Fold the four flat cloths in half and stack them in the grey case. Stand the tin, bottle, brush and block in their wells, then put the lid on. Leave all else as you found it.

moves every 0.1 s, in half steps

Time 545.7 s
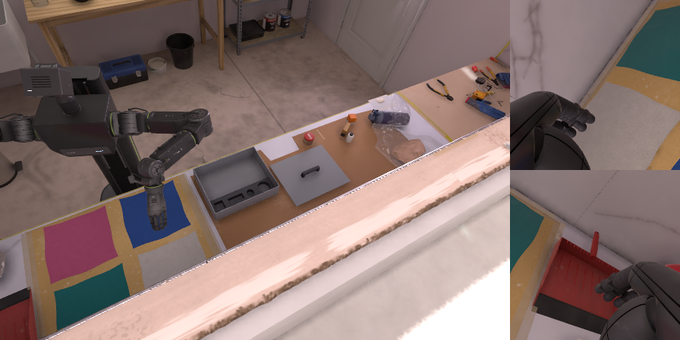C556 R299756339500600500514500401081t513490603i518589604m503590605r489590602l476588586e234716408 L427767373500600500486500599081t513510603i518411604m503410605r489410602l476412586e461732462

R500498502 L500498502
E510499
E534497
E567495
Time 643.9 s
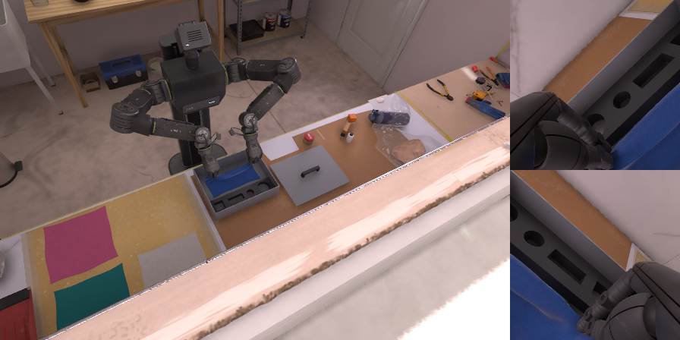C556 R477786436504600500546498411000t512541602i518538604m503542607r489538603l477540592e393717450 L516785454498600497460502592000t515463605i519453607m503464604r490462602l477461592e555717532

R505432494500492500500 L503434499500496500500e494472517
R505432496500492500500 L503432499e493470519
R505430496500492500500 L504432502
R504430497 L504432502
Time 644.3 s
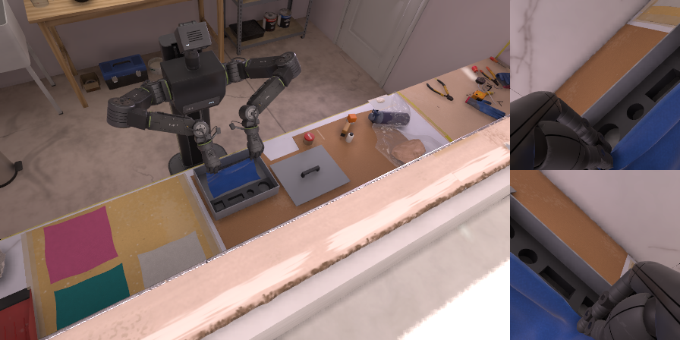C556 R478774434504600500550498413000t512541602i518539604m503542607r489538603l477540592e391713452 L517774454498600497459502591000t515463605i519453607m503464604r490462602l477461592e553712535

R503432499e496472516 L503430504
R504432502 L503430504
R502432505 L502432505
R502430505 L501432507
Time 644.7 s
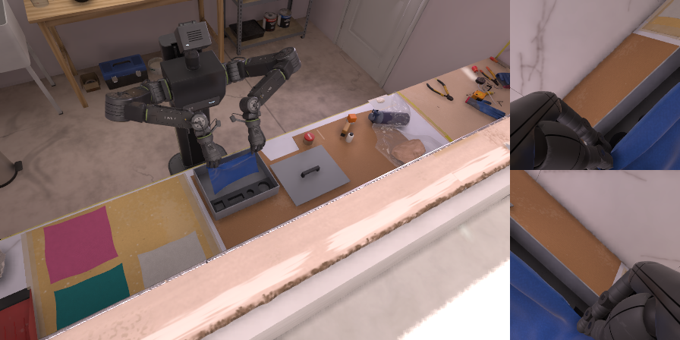C556 R479763434504600500551498414000t512541602i518539604m503542607r489538603l477540592e390708455 L518763454498600497459502591000t515463605i519453607m503464604r490462602l477461592e553708538

R502430505 L500432509
R501430507 L500430509
R500432509 L499432511e490478515
R500436509 L499436511e488478514
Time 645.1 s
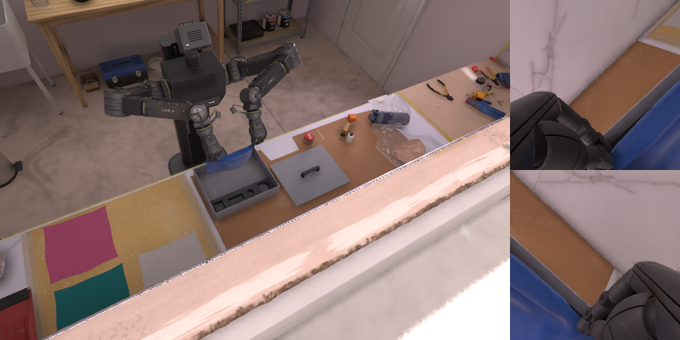C556 R479752435504600500551498414000t512541602i518539604m503542607r489538603l477540592e389705457 L518752455498600497459502591000t515463605i519453607m503464604r490462602l477461592e552705541

R500444509 L499444511
R501452507e504482513 L497454510
R499464506 L498464508
R500476504 L499476506
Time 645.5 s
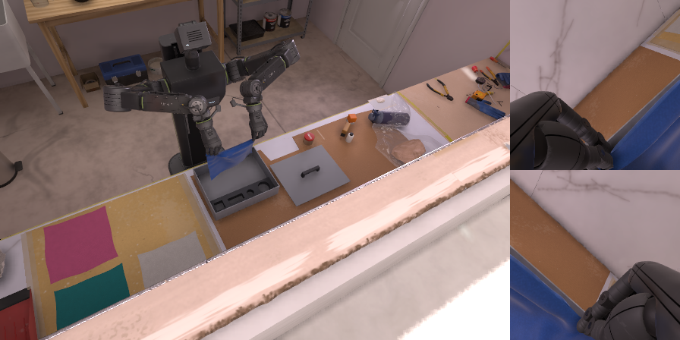C556 R479745436504600500551498414000t512541602i518539604m503542607r489538603l477540592e389702459 L518745456498600497459502591000t515463605i519453607m503464604r490462602l477461592e551702544

R498486504 L498486504
hold
hold
hold
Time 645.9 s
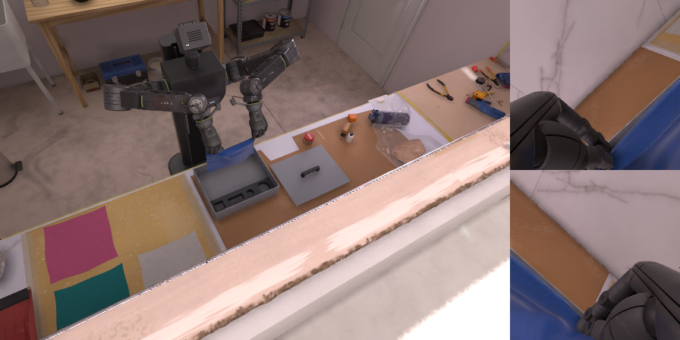C556 R479744436504600500551498414000t512541602i518539604m503542607r489538603l477540592e389701460 L518744457498600497459502591000t515463605i519453607m503464604r490462602l477461592e550702544

hold
hold
hold
hold
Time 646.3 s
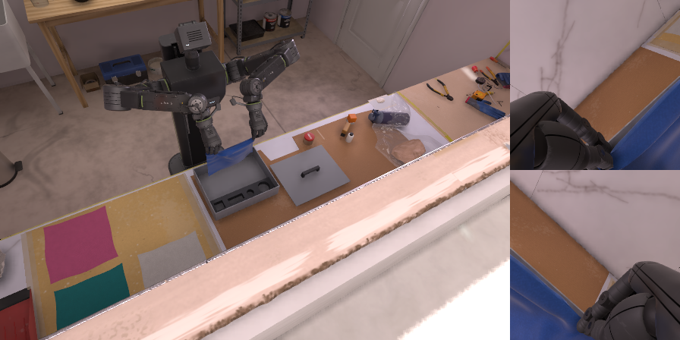C556 R479744436504600500551498414000t512541602i518539604m503542607r489538603l477540592e389701460 L518744457498600497459502591000t515463605i519453607m503464604r490462602l477461592e550702544

B500496500
B499487500
B498477500
L489498499 B497467500
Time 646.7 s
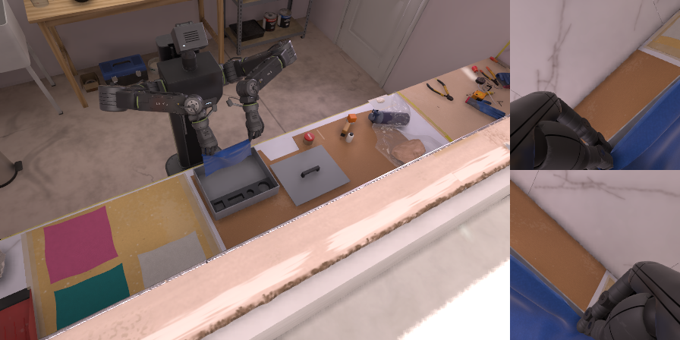C556 R474744434503600500551498414000t512541602i518539604m503542607r489538603l477540592e384701458 L512744454497600497459502591000t515463605i519453607m503464604r490462602l477461592e545702542

B496459500
B496451500
B496445499
B495440499
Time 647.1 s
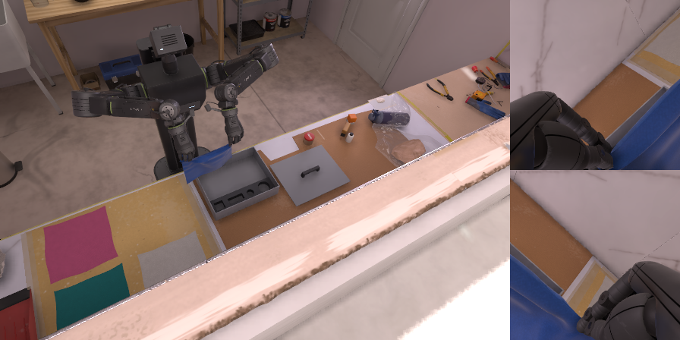C556 R452744425504600500551498414000t512541602i518539604m503542607r489538603l477540592e365701450 L491744446498600497459502591000t515463605i519453607m503464604r490462602l477461592e526702534

B494437500
B494434500
B494434500
B495435499
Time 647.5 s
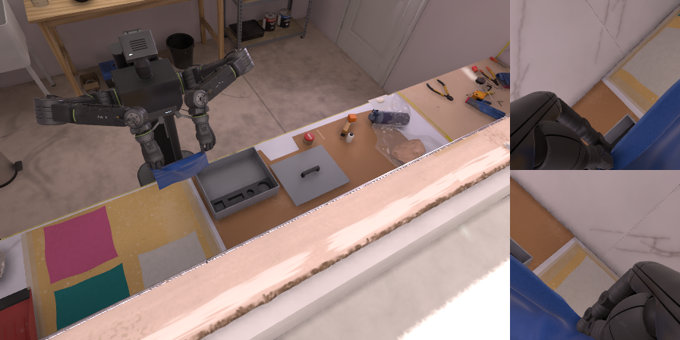C556 R425744414504600500551498414000t512541602i518539604m503542607r489538603l477540592e338701440 L463744435498600497459502591000t515463605i519453607m503464604r490462602l477461592e500702523

B495438499
B495442500
B495447500
B496454500
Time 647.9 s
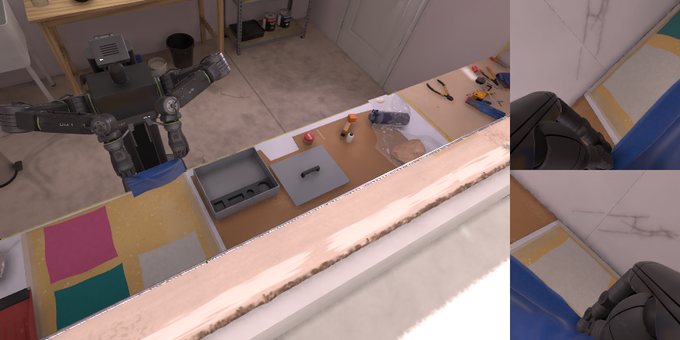C556 R401744405504600500550498414000t512541602i518539604m503542607r489538603l477540592e314701430 L440744425498600497459502591000t515463605i519453607m503464604r490462602l477461592e476702513

B497462500
R504498504499500502500 B498471500
B498481500
B499491500
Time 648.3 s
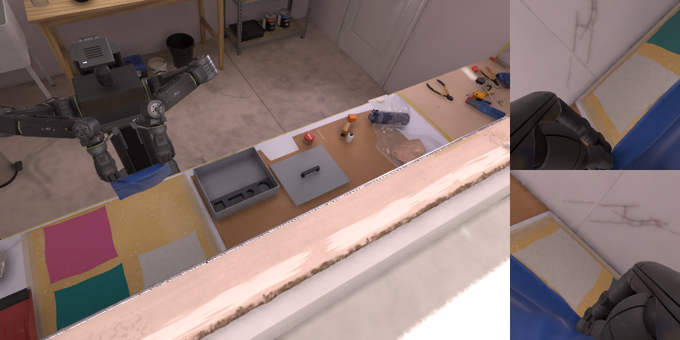C556 R391744400504600500550499414000t512541602i518539604m503542607r489538603l477540592e302701425 L429744421498600497459502591000t515463605i519453607m503464604r490462602l477461592e464702508

hold
hold
hold
hold
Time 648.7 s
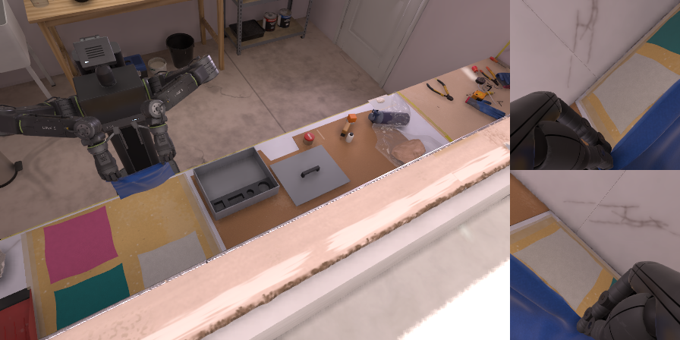C556 R392744401503600500550499414000t512541602i518539604m503542607r489538603l477540592e302701425 L430744421498600497459502591000t515463605i519453607m503464604r490462602l477461592e463702508

hold
hold
hold
hold
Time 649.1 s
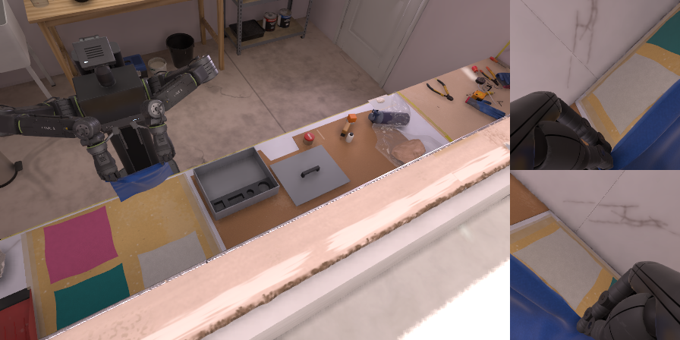C556 R391744401503600500550498414000t512541602i518539604m503542607r489538603l477540592e302701425 L430744421498600497459502591000t515463605i519453607m503464604r490462602l477461592e463702508

hold
hold
hold
hold
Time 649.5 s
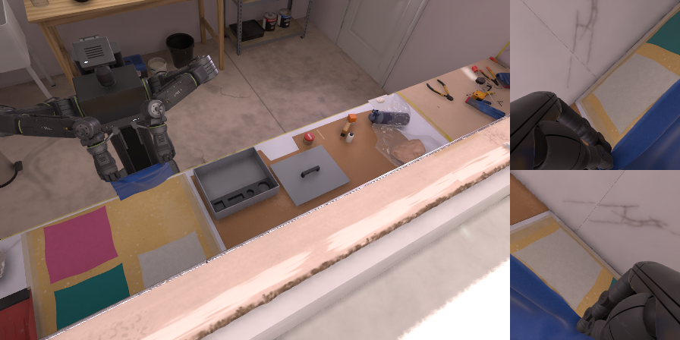C556 R391744401503600500550499414000t512541602i518539604m503542607r489538603l477540592e302701425 L430744421498600497459502591000t515463605i519453607m503464604r490462602l477461592e463702508

hold
hold
hold
hold
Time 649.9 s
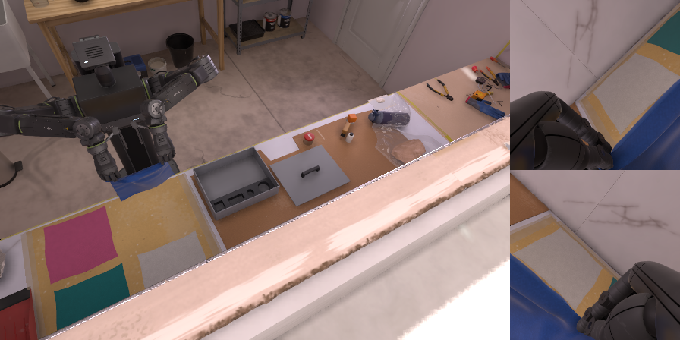C556 R392744401503600500550499414000t512541602i518539604m503542607r489538603l477540592e302701425 L430744421498600497459502591000t515463605i519453607m503464604r490462602l477461592e463702508

hold
R496502504 L496502504
R494504508 L494504508
R489506512 L489506512
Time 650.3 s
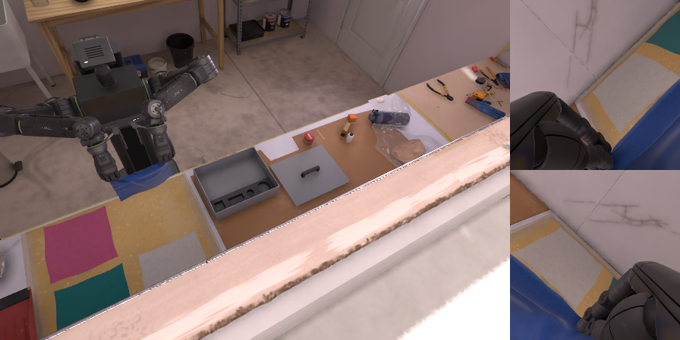C556 R391744401503600500550498414000t512541602i518539604m503542607r489538603l477540592e301701425 L429744421498600497459502591000t515463605i519453607m503464604r490462602l477461592e463702508

R486508515 L487508516
R485512517 L485510517500498500500
R484516519 L482514518
R481518520 L481518520
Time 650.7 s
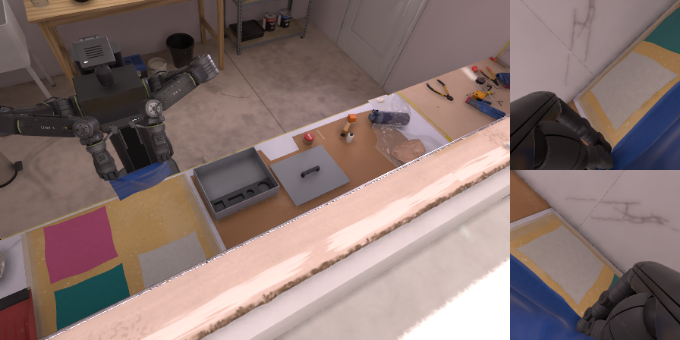C556 R389746404503600500550498414000t512541602i518538604m503542607r489538603l477540592e299702425 L427746424498600497459502591000t515463605i519453607m503464604r490462602l477461592e463702509

R481520520500498500500 L481522520
R481524520 L481524520
R482528518 L481528520
R483532516 L485532517
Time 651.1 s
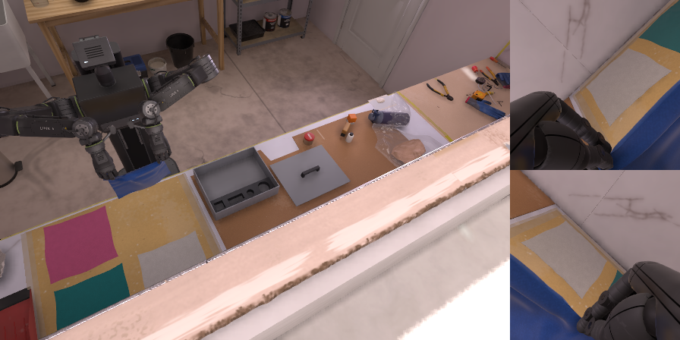C556 R386751407503600500551498414000t512541602i518538604m503542607r489538603l477540592e296703425 L424751427498600497459502591000t515463605i519453607m503464604r490462602l477461592e463702509

R487536513 L488536514502498501500
R491542509 L493540510
R496544504e502510492 L496544504e501508489
R500546500e505510491 L498546499e502508487
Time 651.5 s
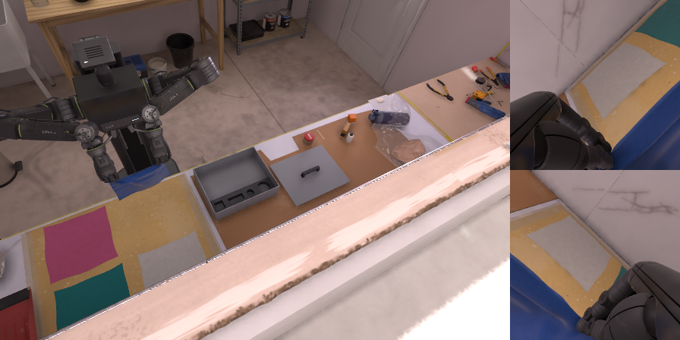C556 R385758408503600500551498414000t512541602i518538604m503542607r489538603l477540592e295705423 L423758428498600497458501591000t515463605i519453607m503464604r490462602l477461592e464704508

R502546496e508512488 L503546495
R506542488e512516486 L506542488
R511536479e514516485 L510536480
R515532470e519516485 L516532472
